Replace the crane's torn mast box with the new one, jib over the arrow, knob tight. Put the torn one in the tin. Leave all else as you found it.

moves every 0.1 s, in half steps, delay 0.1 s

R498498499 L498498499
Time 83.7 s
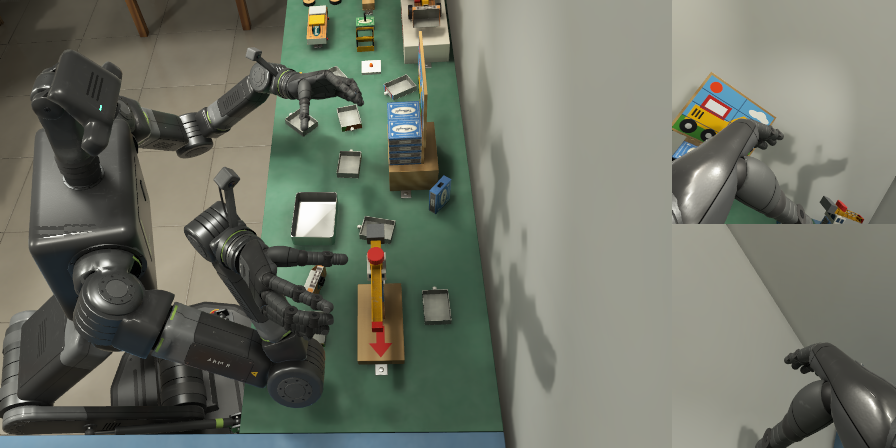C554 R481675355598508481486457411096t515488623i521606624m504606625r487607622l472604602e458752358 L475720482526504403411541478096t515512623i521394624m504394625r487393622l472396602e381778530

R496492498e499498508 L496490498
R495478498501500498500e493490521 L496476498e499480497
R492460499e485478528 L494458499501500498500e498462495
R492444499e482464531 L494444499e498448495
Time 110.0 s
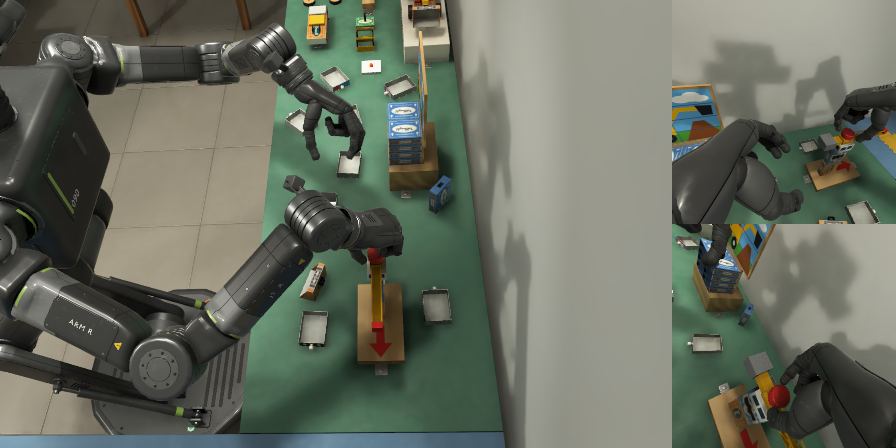C554 R494729402500600500584500554019t515522624i515570626m506543574r490540566l479539559e416712347 L477717450498576435400500503049t515486624i524421625m506421625r490460566l479461560e411726532

Rt500504500i500495500
Rt500504500i500499500
Rt500501500
Rt500503499i501493498
Rt500507498i501489497m500500498r500500498l500500498
Rt501511497i502486496m500500497r500500497
R498494499m500500497r500500497l501500497
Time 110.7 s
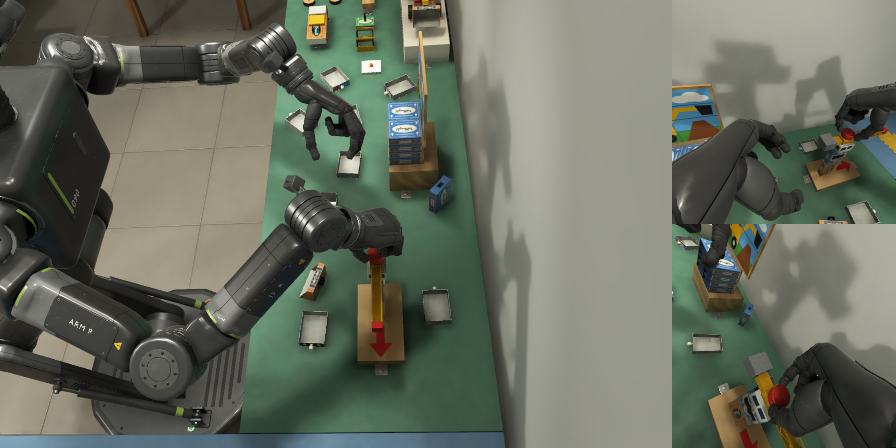C554 R494730402500600500584500554013t515527624i515566625m506543572r490540564l478539558e416712347 L478717450498576435400500503049t515486624i524421625m506421625r490460566l479461560e411726532

R498484499m500500497r500500497
R494474495i501488497m500500497r500500497l501501498
R479466482t500510498m500500497r500500497l500501498
R460470462t500506499i501491498m500500497r500500497l500500498
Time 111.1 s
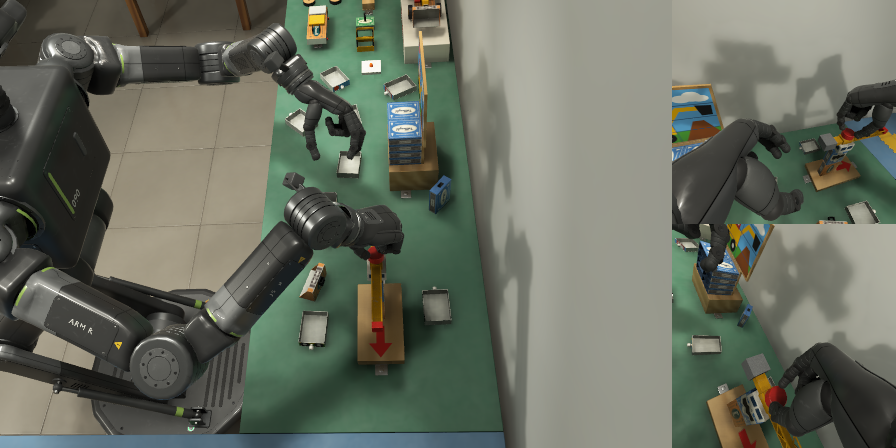C554 R494727402500600500584500554004t516533623i516560624m506543568r490540561l479540555e416711347 L478717450498576435400500503049t515486624i524421625m506421625r490460566l479461560e411726532

R439482440t499502500i500497500m500500497r500501497l500500498
R424494425t499493502i498508503m500500499r500501500l501500500
R437500435t499498502i499503503m500500508r500500508l500499506
R465500465t500500502i500500502
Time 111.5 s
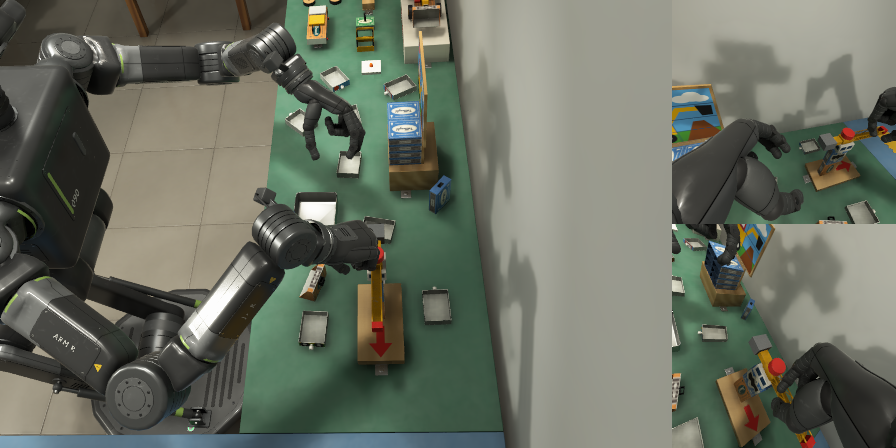C554 R482724390501600500584499554003t515533623i516559625m507543566r490541559l479540554e410712337 L477717450498576435400500503049t515486624i524421625m506421625r490460566l479461560e411726532

Rt500504501i501495500
Rt500506500i501493500
R498498504500500500500t500500499i500499500
R502494505t500493499i499510499
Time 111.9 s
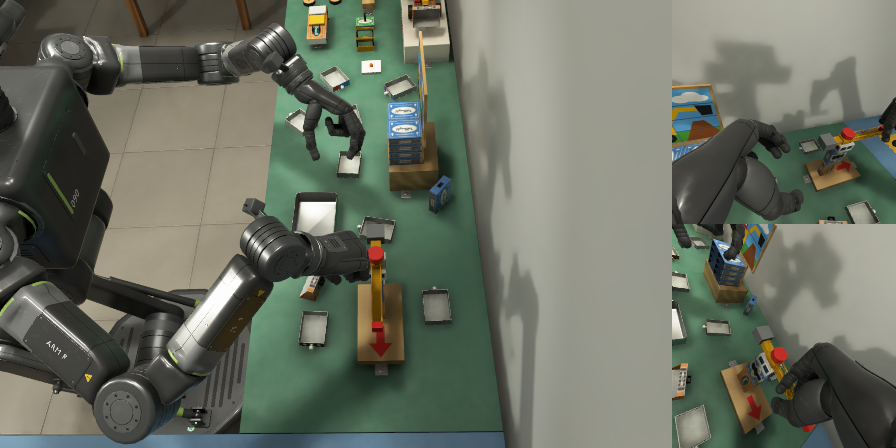C554 R480724388500600500584500554000t515537625i516554626m506543574r490540566l479539559e406713333 L478717450498576435400500503049t515486624i524421625m506421625r490460566l479461560e411726532

R507490510500500500500t500486500i499517499
R516490518t500483501i499519500
R520494524t500488500i499513500
R523498528
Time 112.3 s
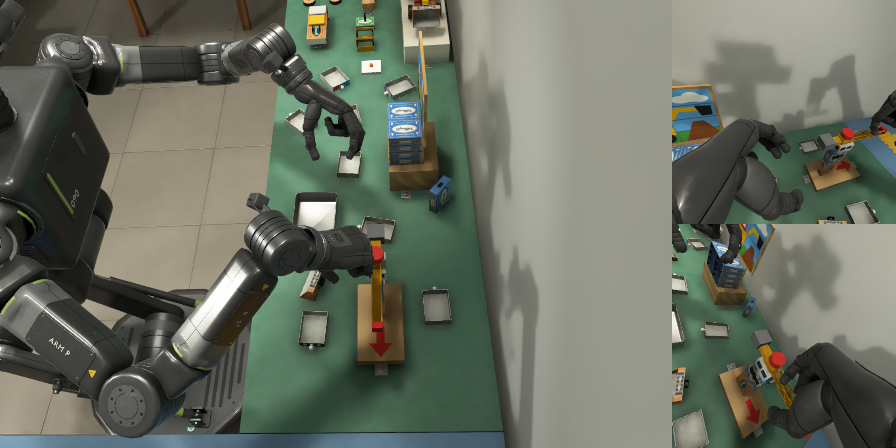C554 R482723390500600500584500554022t515521625i515573626m507543574r490540566l479539559e408712334 L477717450498576435400500503049t515486624i524421625m506421625r490460566l479461560e411726532

R524498526
R524498526
R522498525
R522496525
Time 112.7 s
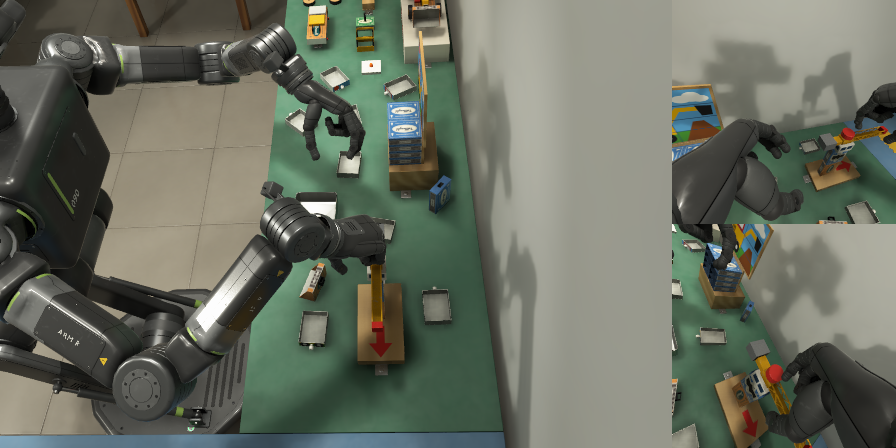C554 R487723395500600500584500554027t515517624i515576625m507543574r490540566l479539559e412711340 L477717450498576435400500503049t515486624i524421625m506421625r490460566l479461560e411726532

R522496525
R522498525
R522500525
R517506521
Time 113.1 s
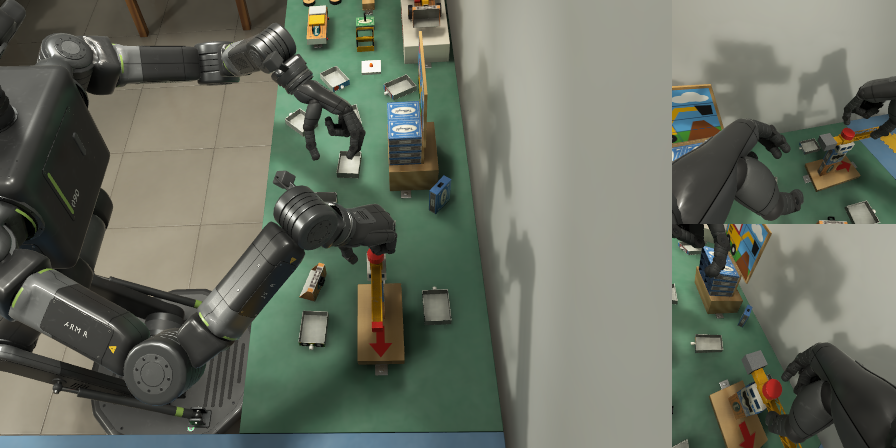C554 R492723400500600500584500554027t515517624i515576625m507543574r490540566l479539559e415710345 L477717450498576435400500503049t515486624i524421625m506421625r490460566l479461560e411726532

R511512514
R506520507
R501520503500500500500
R497520501
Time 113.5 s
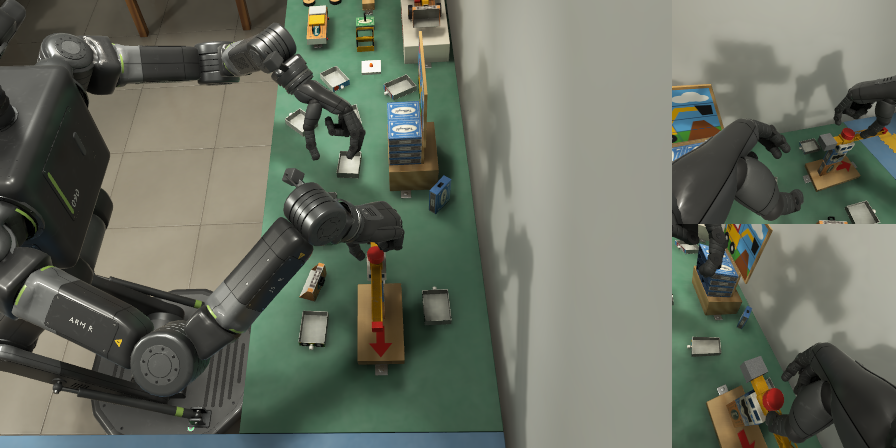C554 R495727402500600500584500554027t515517624i515576625m507543574r490540566l479539559e417710348 L477717450498576435400500503049t515486624i524421625m506421625r490460566l479461560e411726532

R498518499
R498512499
hold
hold
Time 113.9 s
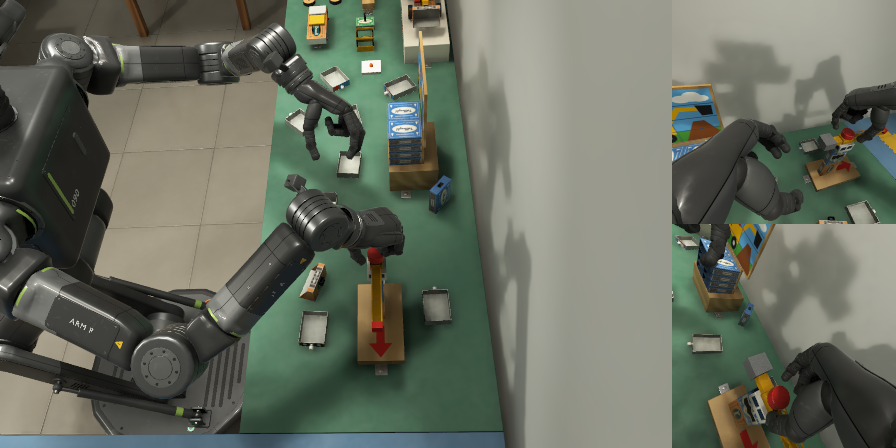C554 R495730402500600500584500554027t515517624i515576625m507543574r490540566l479539559e416712348 L477717450498576435400500503049t515486624i524421625m506421625r490460566l479461560e411726532

hold
R496498498
R493498497
R489498495
R488498492
R485498489
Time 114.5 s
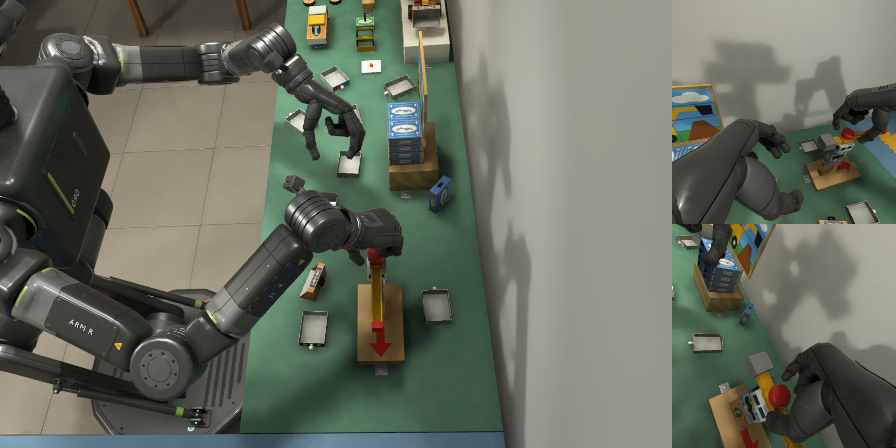C554 R493730402500600500584500554027t515517624i515576625m507543574r490540566l479539559e415712347 L477717450498576435400500503049t515486624i524421625m506421625r490460566l479461560e411726532

R481500489
R469498501
R457500509
R452498499i501494500
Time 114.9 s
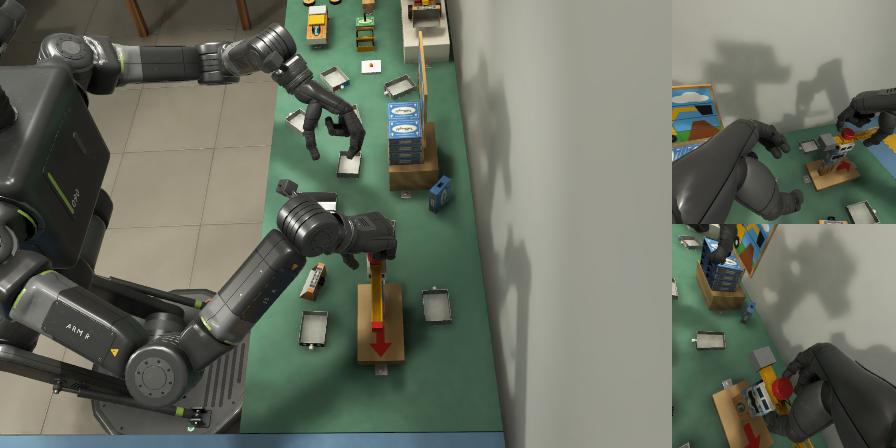C554 R491730401500600500584500554030t515517624i514581625m507543574r490540566l479539559e414713345 L478717450498576435400500503049t515486624i524421625m506421625r490460566l479461560e411726532

R461498474i501492500
R488498453i501492500
R515498447i500493499
R539500461
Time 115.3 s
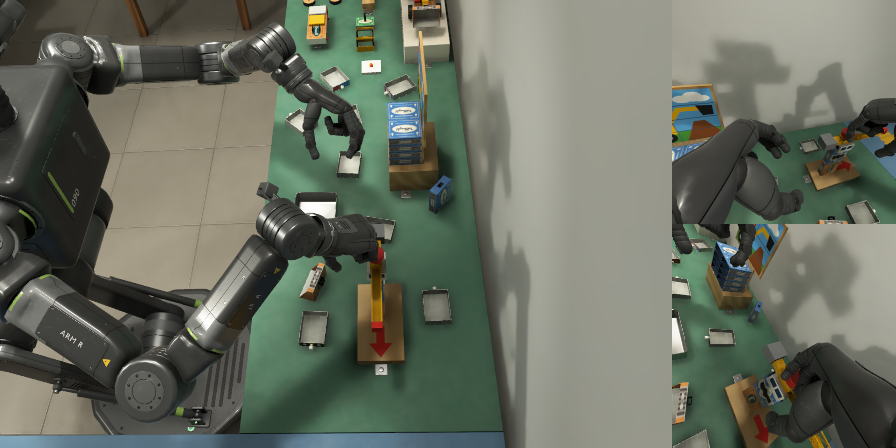C554 R484729399500600501583500555027t515517624i517575626m507543574r490540566l479539559e410715340 L477717451498575434400500503049t515486624i524421625m506421625r490460566l479461560e411726532

R548502491i498504500
R534502526i498507501
R511500549i498511502
R480498555i499513502
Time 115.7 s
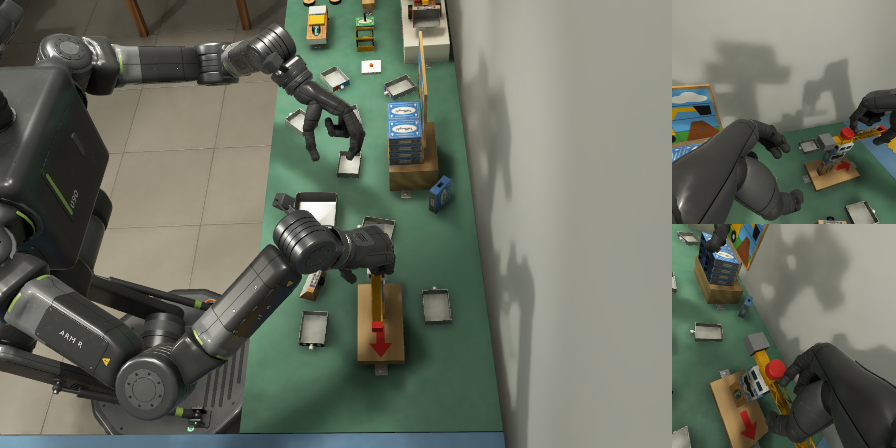C554 R491730394500600500584500554022t515517624i515566624m507543574r490540566l479539559e412713342 L478717450497576435400500504049t515486624i524421625m506421625r490460566l479461560e411726532

R454498554i500512501
R445500526
R459498479i501494500
R489498451i501495500
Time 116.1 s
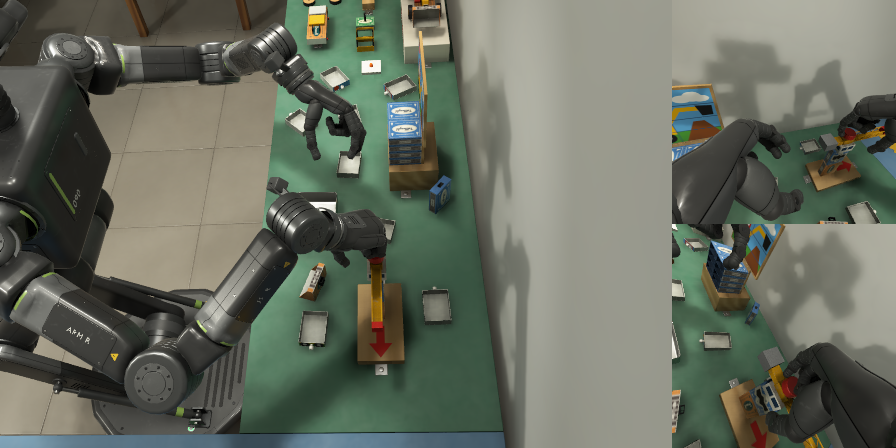C554 R486730402500600500584500554030t515517624i514582625m507543574r490540566l479539559e412715343 L478717451498575434400500503049t515486624i524421625m506421625r490460566l479461560e411726533

R518500449i500495500
R542500464
R549500493
R535500531i498508501
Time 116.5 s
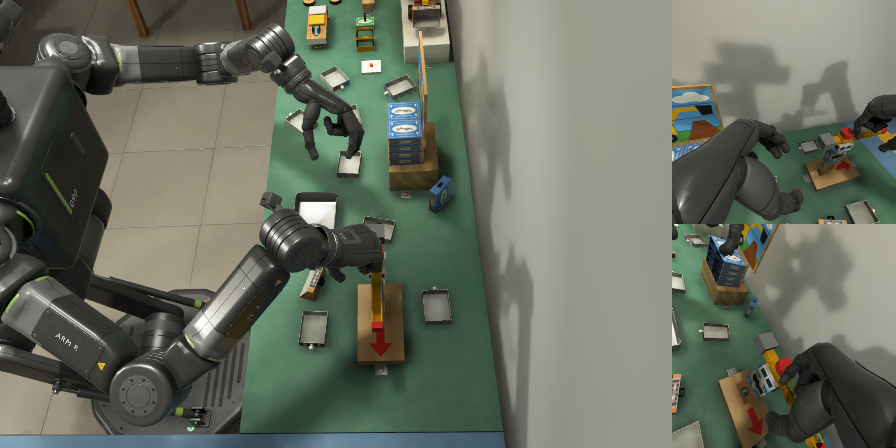C554 R487729393500600500584500554024t515517624i516570625m507543574r490540566l479539559e410715339 L477717450498576435400500503049t515486624i524421625m506421625r490460566l479461560e411726532

R516500553i499509501e521490531
R506496551i500505500
R508496536
R511496516i501498500
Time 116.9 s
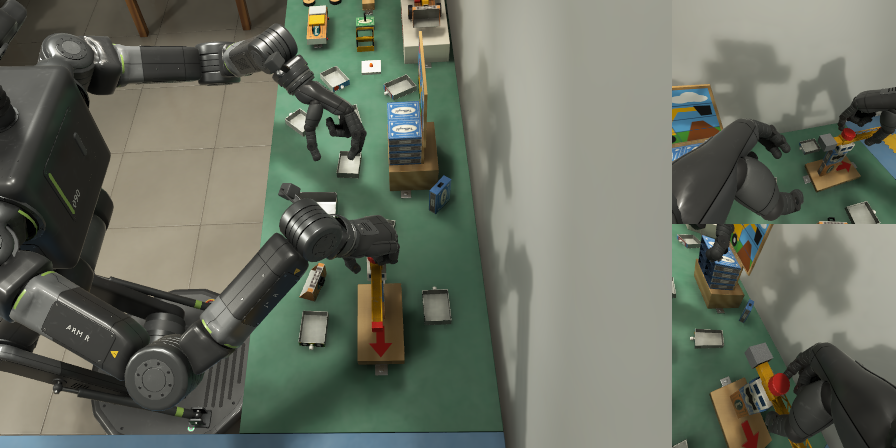C554 R492730400500600500584500554029t515517624i514580626m507543574r490540566l479539559e414713345 L478717450497576435400500503049t515486624i524421625m506421625r490460566l479461560e411725532

R510498507i501497500
hold
hold
Ri500499500
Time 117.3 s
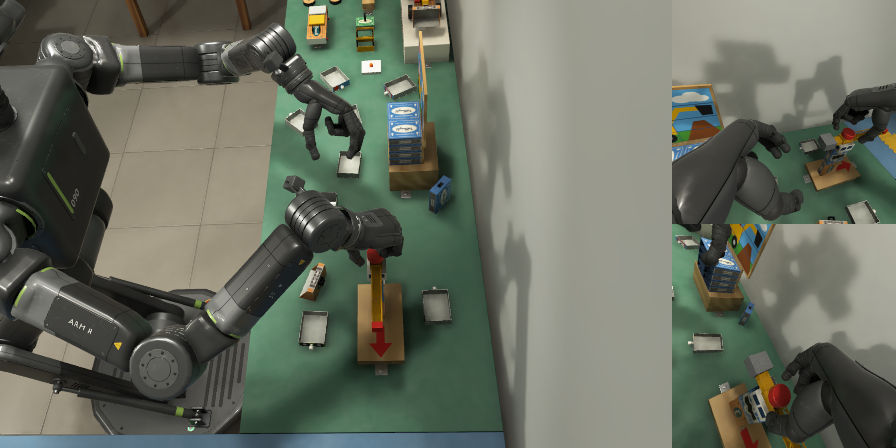C554 R494730402500600500584500554028t515517624i515577625m507543574r490540566l479539559e416712347 L478717450498576435400500503049t515486624i524421625m506421625r490460566l479461560e411726532

R497496501
hold
Rt500504500i500495500
hold
Rt500504500i500495500
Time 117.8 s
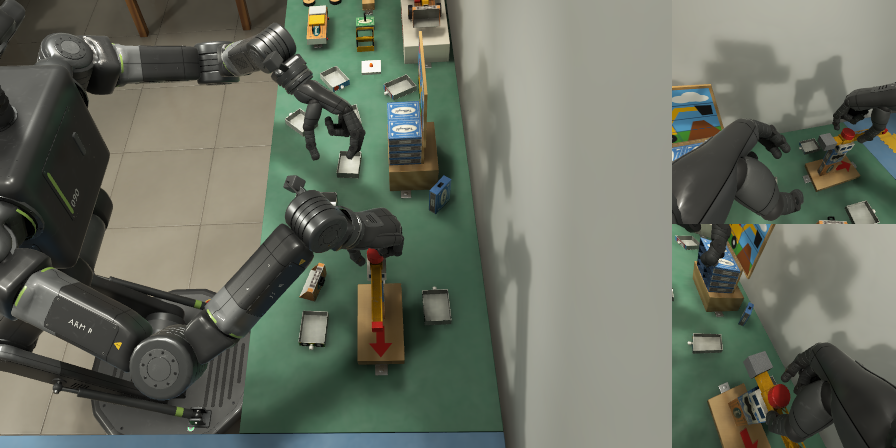C554 R494730402500600500584500554024t515519624i515574625m507543574r490540566l479539559e416712347 L477717450498576435400500503049t515486624i524421625m506421625r490460566l479461560e411725532

Rt500504500i500495500
Ri500495500
Rt500503500i500494500
Rt500503500i500494500
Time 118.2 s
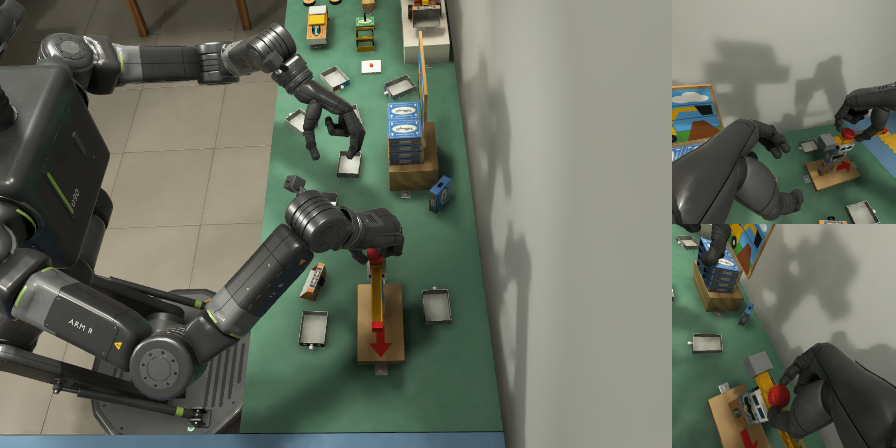C554 R494730402500600500584500554017t515524624i515567626m507543574r490540566l479539559e416712347 L477717450498576435400500503049t515486624i524421625m506421625r490460566l479461560e411725532

Rt500504500i500499499
Rt500504500i500500499
Rt500502500i501494499r500500499
Rt500505499i501488498m500500498r500500498l500500498
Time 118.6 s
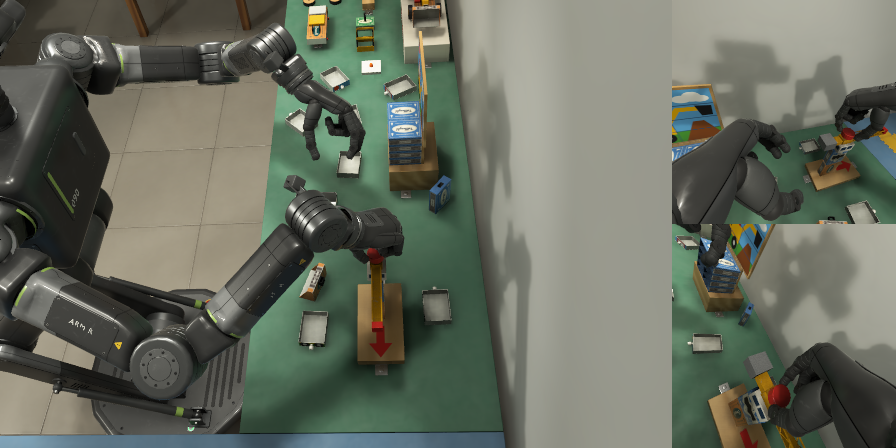C554 R494730402500600500584500554014t515526624i515567625m507543574r490540566l479539559e416712347 L477717450498576435400500503049t515486624i524421625m506421625r490460566l479461560e411725532

Rt501510497i502485496m500500497r500500497l501500497
R497492501i502486496m500500497r500500497
R496482500m500500497r500500497l501501497
R488472492m500500497r500500497
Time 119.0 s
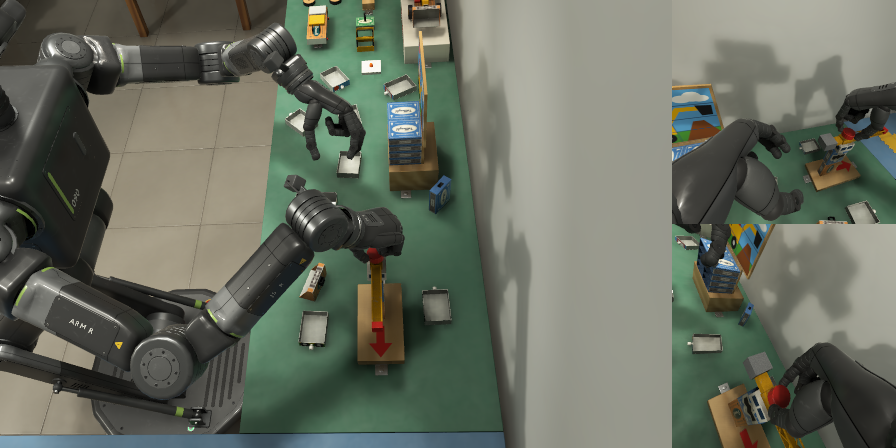C554 R494729402500600500584500554013t515526624i515565625m507543571r490540563l479539557e416712348 L478717450498576435400500503049t515486624i524421625m506421625r490460566l479461560e411726532

R475468478m500500497r500500497l500500498
R455474454t501511498i502488497m500500497r500500497l500500498
R436486432
R420496419m500500497r499501497l500501498
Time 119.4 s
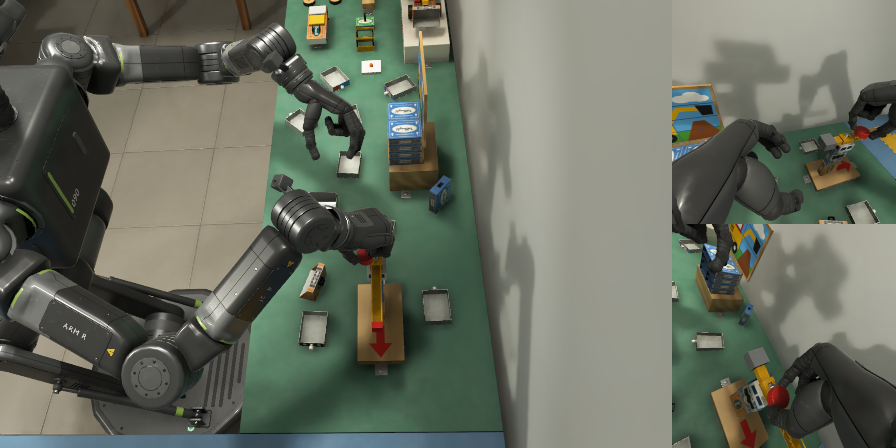C554 R489724397500600500584500554014t515525624i515564625m507544567r491540559l479540553e414711344 L477717451498576435400500503049t515486624i524421625m506421625r490460566l479461560e411725532

R416500414
R417512417
R422532424t501512497i501489497m500501498r500501499l500501499
R434560436
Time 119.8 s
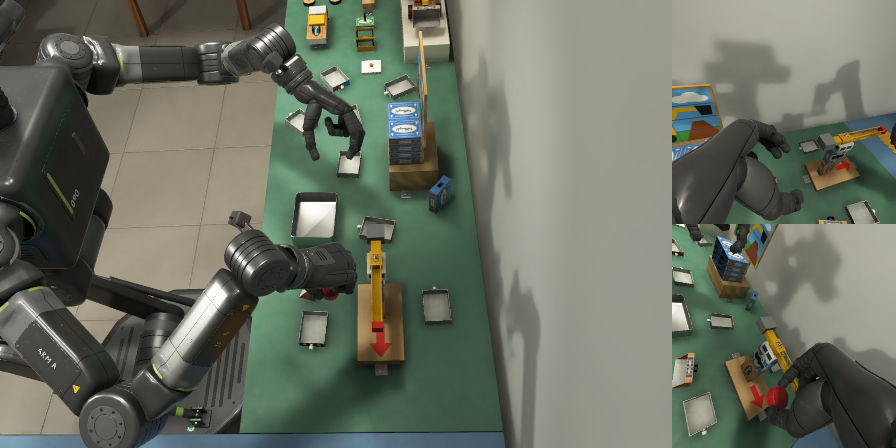C554 R473726381500600500584499554014t515525624i516564625m507544564r490541557l479541552e401714328 L477717450498576435400500503049t515486624i524421625m506421625r490460566l479461560e411726532

R454586456
R474606475r500501499
R489612491
R496616498
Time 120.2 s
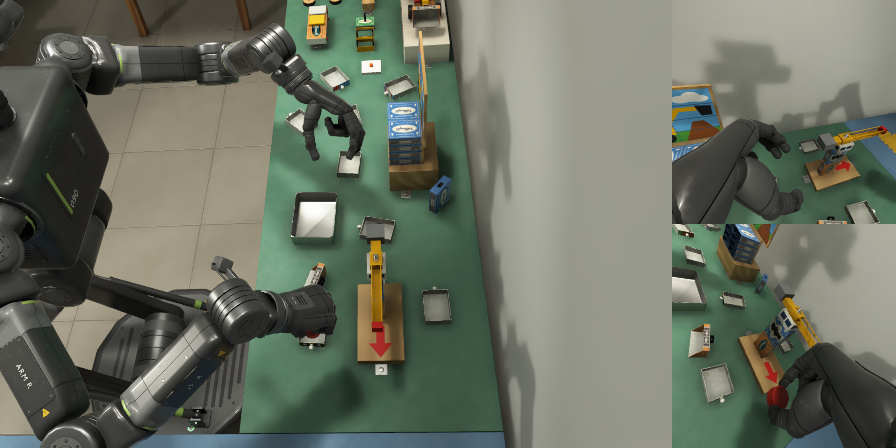C554 R465743373500600500584500554014t515525624i515564626m507545563r490542556l478542551e386720318 L477717450498576435400500503049t515486624i524421625m506421625r490460566l479461560e411726532

R499616502
R499614502e476534505
R497610501
R497592501
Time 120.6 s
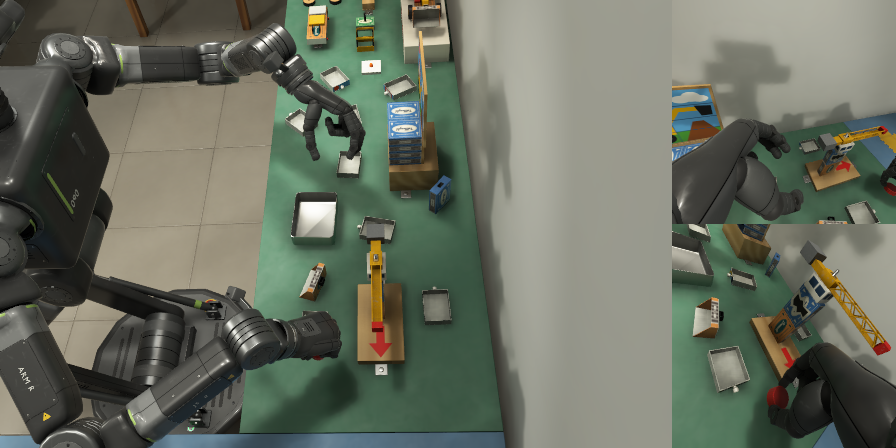C554 R466765373500600500584500554014t515525624i515564626m507545563r490542556l478542551e381727319 L477717450498576435400500503049t515486624i524421625m506421625r490460566l479461560e411726532

R497568501
R499548502
R499536502
R499524502
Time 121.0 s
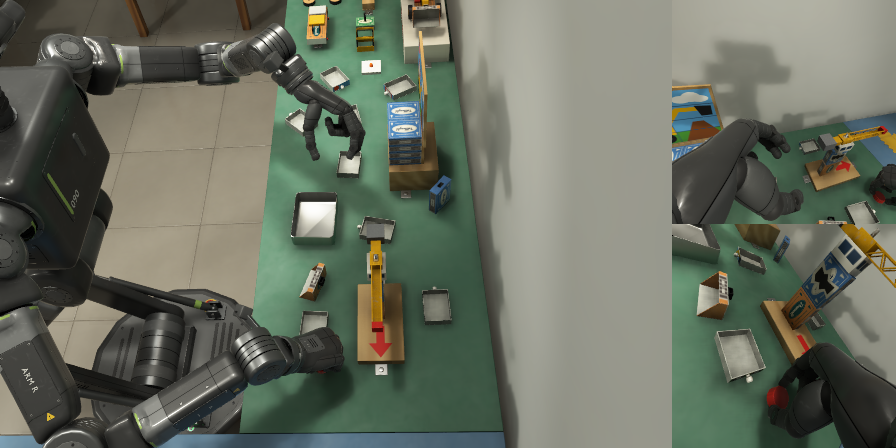C554 R465779373500600500584500554014t515525624i515564626m507545563r490542556l478542551e378732321 L477717450498576435400500503049t515486624i524421625m506421625r490460566l479461560e411726532

R497510501
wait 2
R498498499t501506499i501494499
R498496499t500499500i500499500
Ri500501500
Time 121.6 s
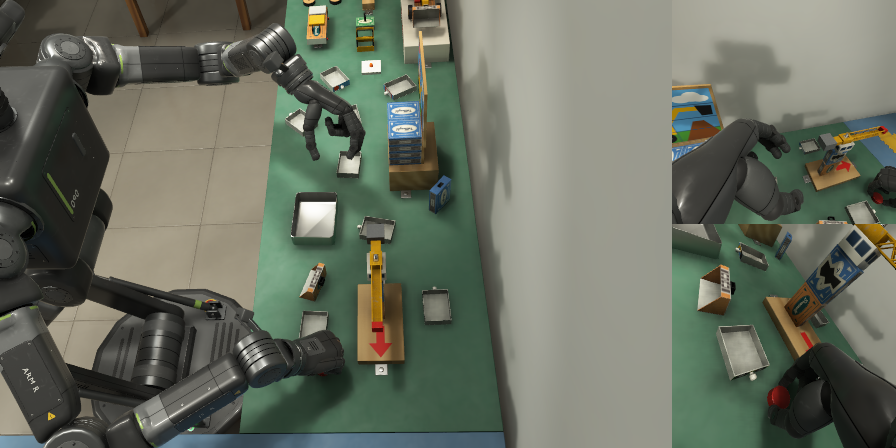C554 R465781373500600500584500554015t515524624i515565626m507545563r490542556l478542551e378733321 L477717450498576435400500503049t515486624i524421625m506421625r490460566l479461560e411726532

Rt500499500i500501500
R499496502t500498500i500502500
R499494502t500497500i500503500
R499484502t500494500i500509500m500499504r500500503l500499501
R497472501t500496500i500507500m500500506r500499504l501498505
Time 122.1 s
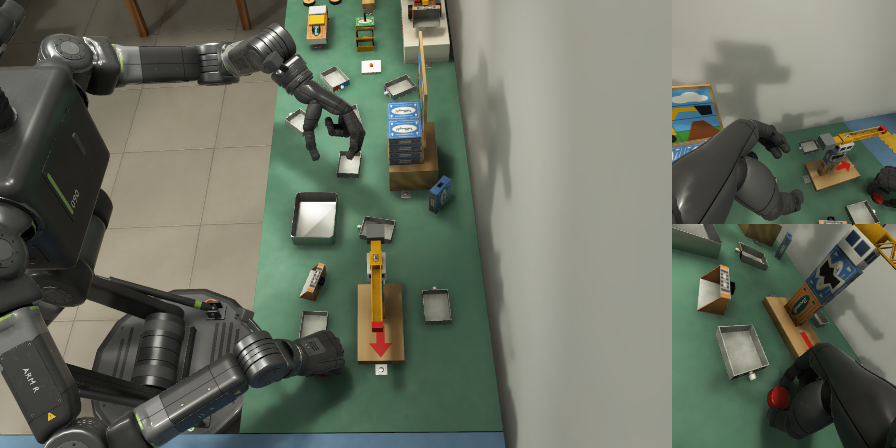C554 R465781373500600500584500554019t515522624i515567626m507545563r490542556l478542551e378733321 L477717450498576435400500503049t515486624i524421625m506421625r490460566l479461560e411726532

R497448501503502499500t500499500m500500506r500497504l500499504
R498426499504504500500t500501500m499500506r500499505l500499503
R501402498512512503500m499499505r500499504l500500502
R499388497519518506500r500500504
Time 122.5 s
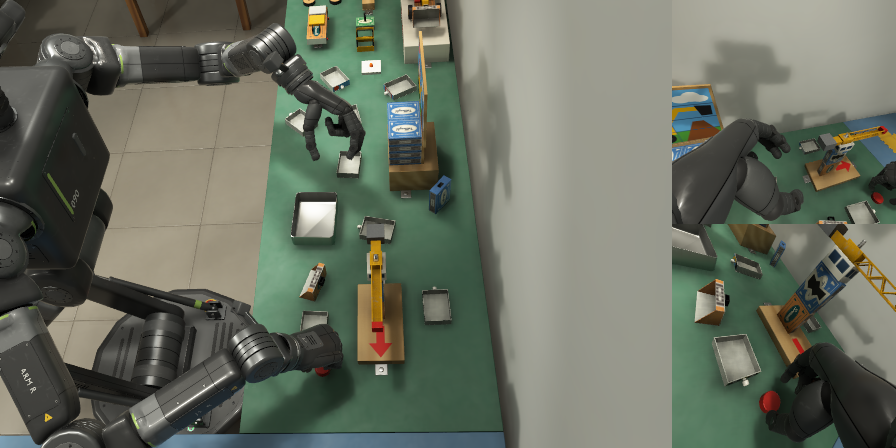C554 R465772373500600502585499553025t515519624i515574626m507544570r490540561l478540555e378730320 L477717450498576435400500503049t515486624i524421625m506421625r490460566l479461560e411726532

R499378497525524507500m500500502l500500502
R499378497527526508500r500500502
R502380501527526508500l500500502
R507382503527526508500
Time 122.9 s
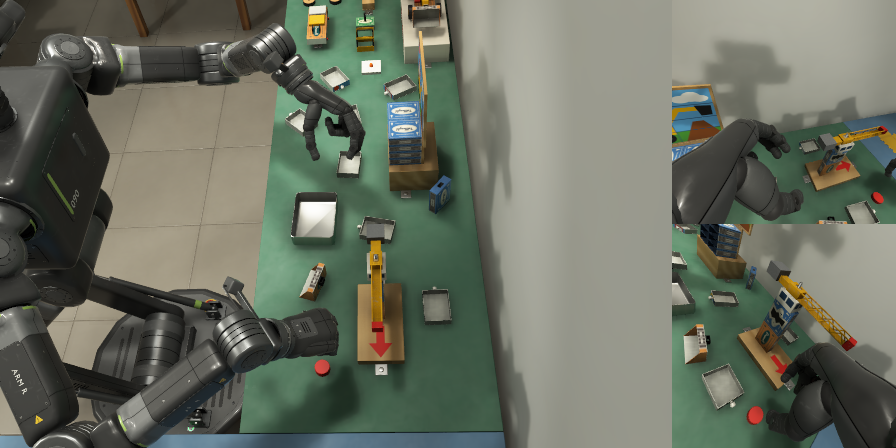C554 R465750373497599517591496540025t515519624i515574626m506543574r490540565l478540558e380725317 L477717450498576435400500503049t515486624i524421625m506421625r490460566l479461560e411726532

R520396513527526508500l501500501
R537412525529526509500l501499501
R558438541529526509500
R572458554527526508500
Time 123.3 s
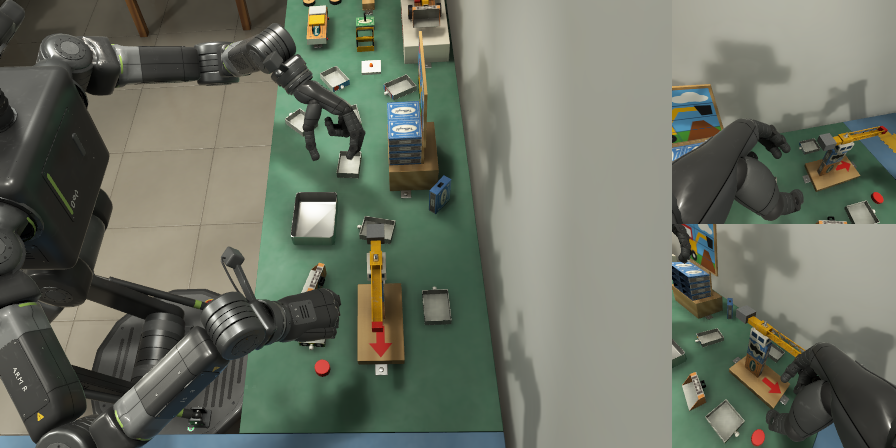C554 R471729376497593538598495521025t515519624i515574626m506543574r490540566l479539560e389721320 L477717450498576435400500503049t515486624i524421625m506421625r490460566l479461560e411726532

R585478564527526508500
R588490568525526507500
R579506568522522505500
R562518563516518503500
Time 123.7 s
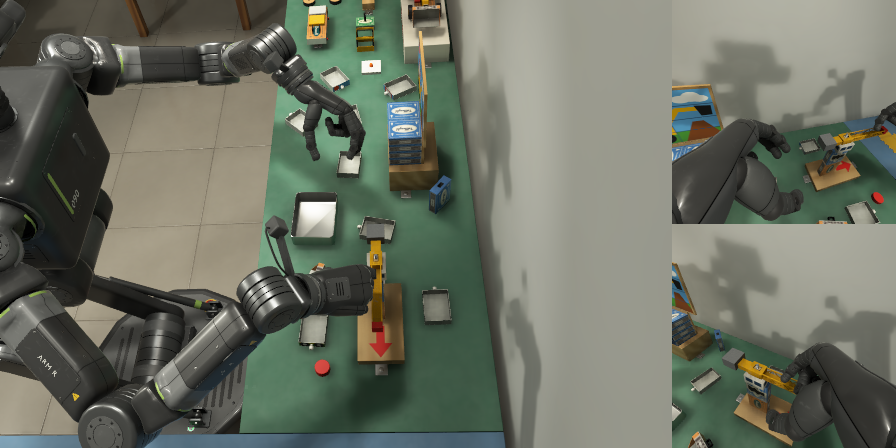C554 R485725387499585552600498505025t515519624i515574626m506543574r490540566l479539560e399722330 L478717450498576435400500503049t515486624i524421625m506421625r490460566l479461560e411726532

R537534556
R514542543504506500500
R501542533
R498530523
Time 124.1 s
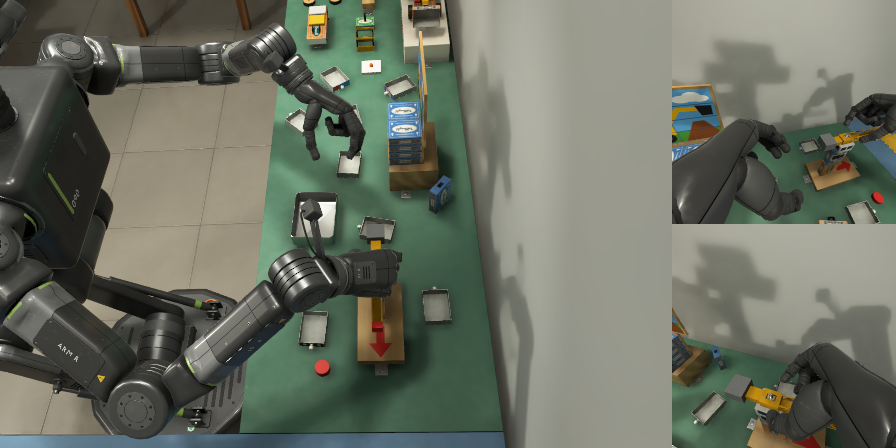C554 R494730398502581558600500497025t515519624i515574626m506543574r490540566l479539560e405725339 L478717450498576435400500503049t515486624i524421625m506421625r490460566l479461560e411726532

R499516513
hold
R498500499
hold
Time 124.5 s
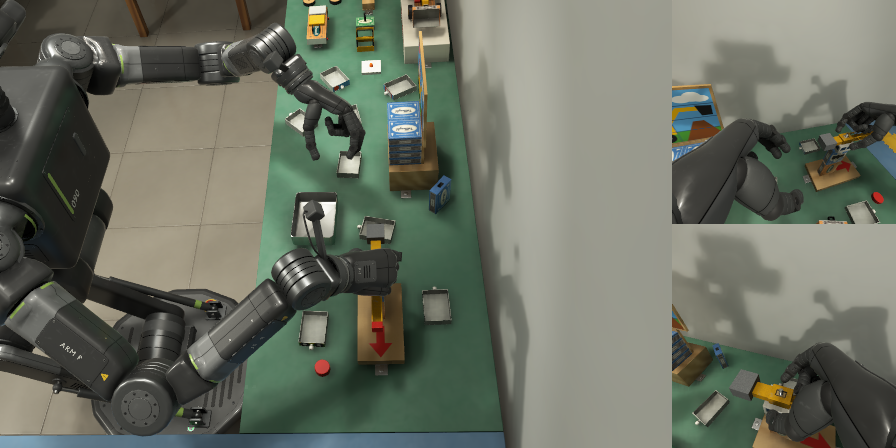C554 R494734401502581559600500496025t515519624i515574626m506543574r490540566l479539560e404727340 L477717450498576435400500503049t515486624i524421625m506421625r490460566l479461560e411726532

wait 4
R498498499
hold
hold
Rt500505500i500493499
hold
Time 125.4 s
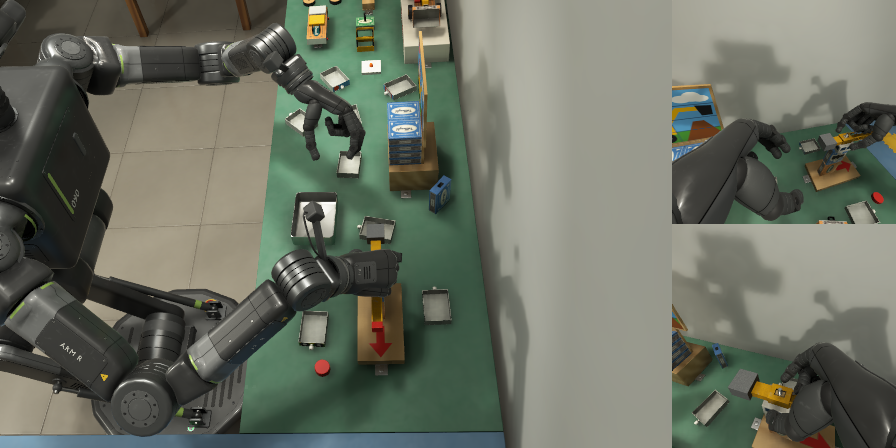C554 R494735401502581559600500496024t515519624i515574626m506543574r490540566l479539560e404727340 L477717450498576435400500503049t515486624i524421625m506421625r490460566l479461560e411726532

Rt500504500i500494500
Rt500504500i500496500
Rt500504500i500496500
Rt500504500i500495500
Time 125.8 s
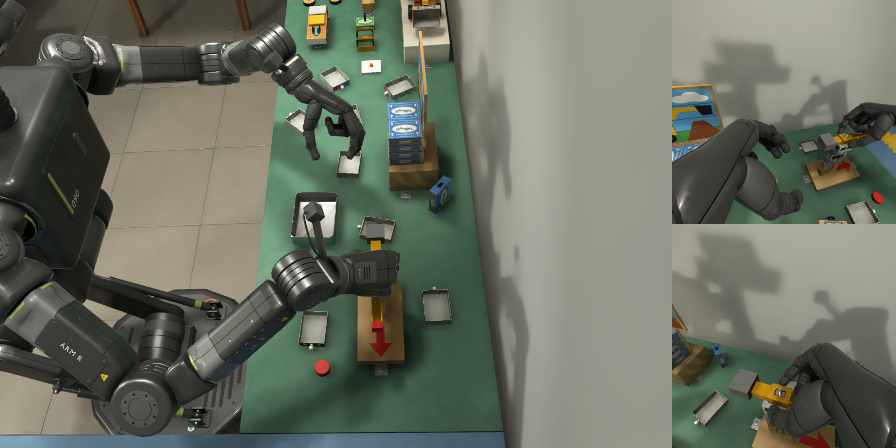C554 R494735401502581559600500496014t515526624i515566625m506543574r490540566l479539560e404727340 L477717450498576435400500503049t515486624i524421625m506421625r490460566l479461560e411726532

Rt500504500i500495500
Rt499504500i500495500
Rt500504500i500500499
Rt500502500i501495499
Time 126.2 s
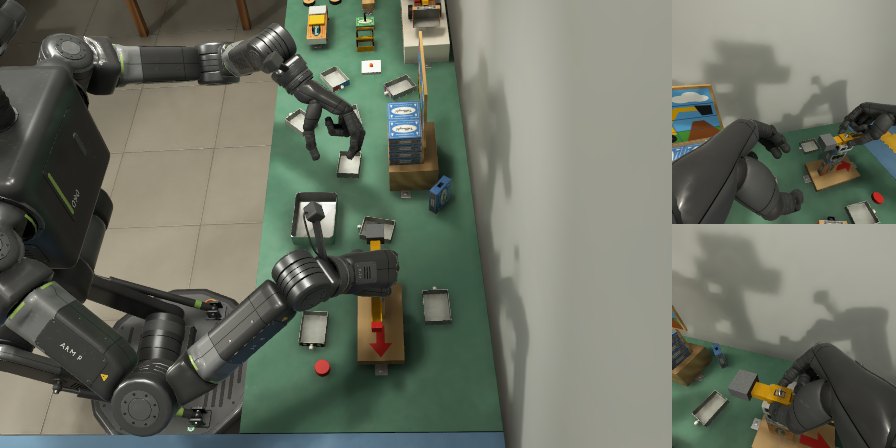C554 R494734401502581559600500496009t515529625i515563626m506543574r490540566l479539560e404727340 L478717450498576435400500503049t515486624i524421625m506421625r490460566l479461560e411726532

Rt501507498i502490497m500500498r500501498l500501498
Rt501512496i502485496m500500497r500500497l501500497
R497488501t501513496i502484495m500500497r500500497l501500497 L501500492
R497472501t501514496m500500497r500500497l501500497 L509506475
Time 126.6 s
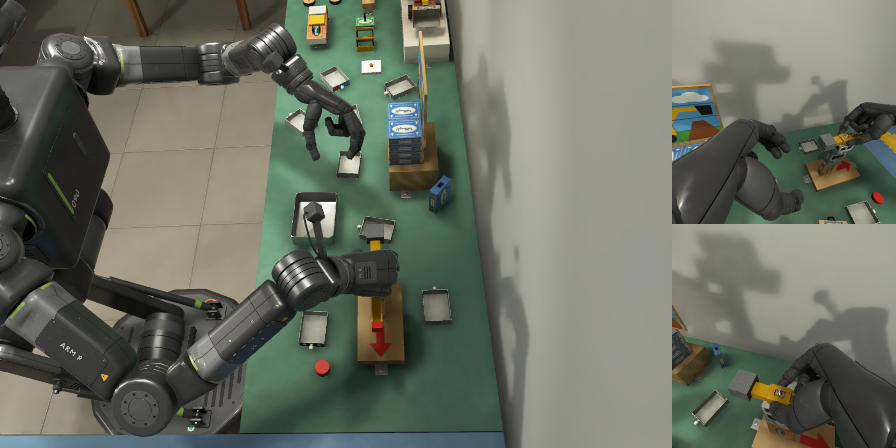C554 R494734401502581559600500496007t515530624i515562626m506544572r490540563l479539557e404727340 L478717450498576435400500503049t515486624i524421625m506421625r490460566l479461560e411726532

R495448498m500500497r500500497e511472494 L518514449
R491428490m500500497r500500497l500500498 L530524423
R483432464m500500497r500500497l500500498 L537528407
R469452432 L543532399
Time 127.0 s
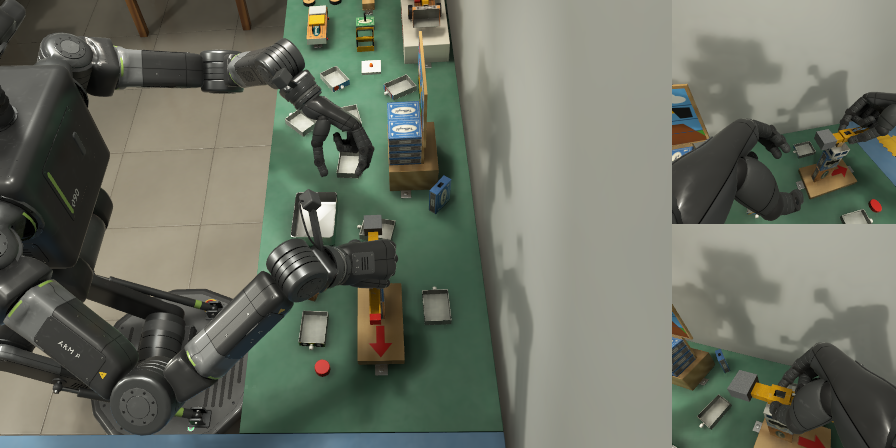C554 R493723399502581559600500496007t515530624i515562625m506544568r491540560l479539554e406722338 L483721437497576435400499504049t515486624i524421625m506421625r490460566l479461560e416727521

R457474404m500500497r500501497l500501498 L545532395
R449486392 L544534392
R449490392500498500500m500500497 L538534401
R451490395m500501498r499501499l500501499 L531538411
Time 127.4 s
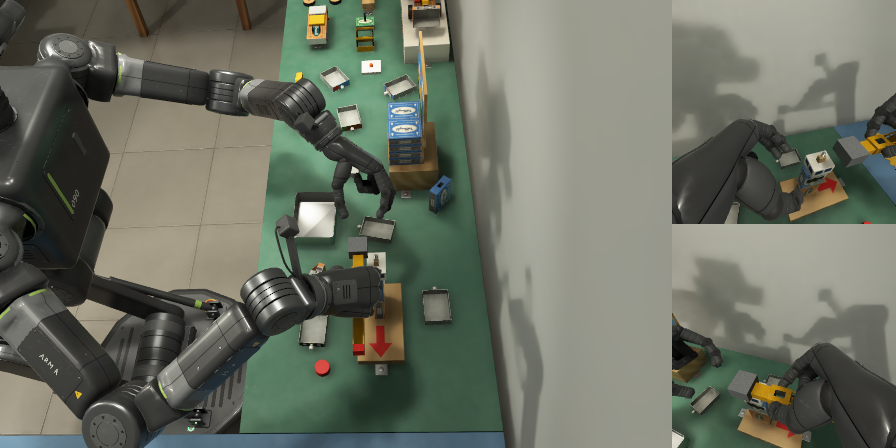C554 R486720382503581559600500496008t515530624i515562625m506544565r491541557l479540552e399721329 L491727419497576435400499504049t515486624i524421625m506421625r490460566l479461560e420726508

R458490411 L518542429
R468492435 L509546445
R480494462t502514496m500500499r500502499l500501499 L500542461
R489496484 L499534473
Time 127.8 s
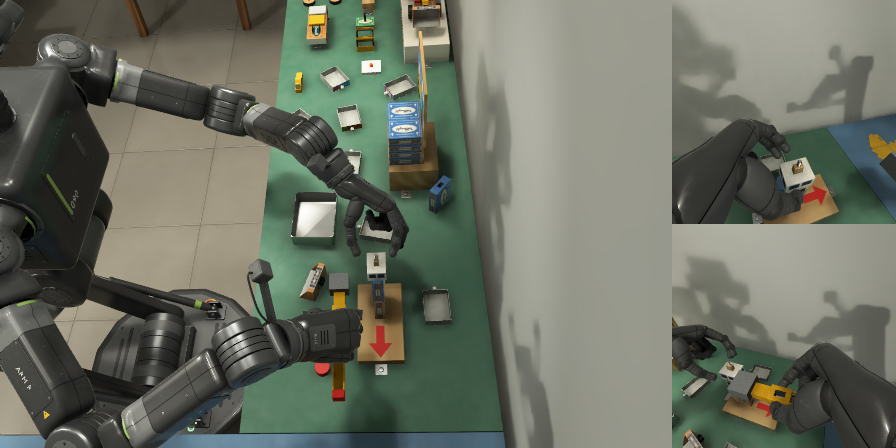C554 R479719366502581559600500497008t515530624i515562625m506545563r490542556l478541551e388719319 L494736406497576435400500504049t515486624i524421625m506421625r490460566l479461560e421727495

L496520485
L498508495
hold
hold
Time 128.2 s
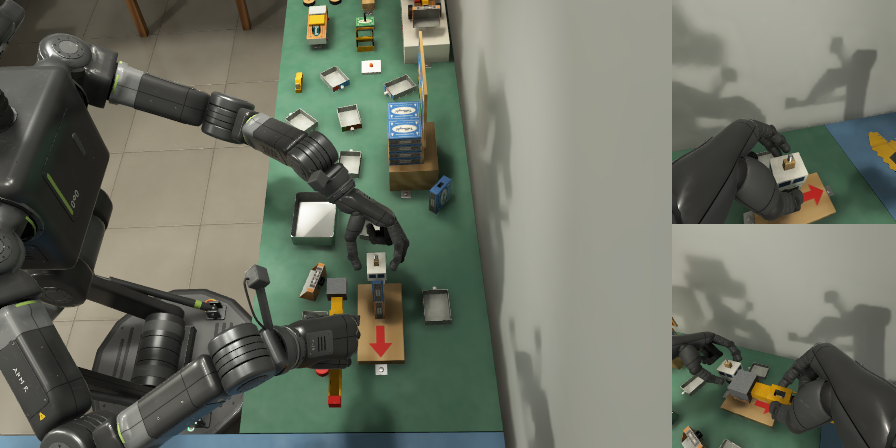C554 R478719364502581559600500497008t516530624i515562625m506545563r490543556l478542551e387719318 L494740403498576435400500503049t515486624i524421625m506421625r490460566l479461560e420729492

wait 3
R498496504 L498496505
hold
hold
R498498504
L499498502
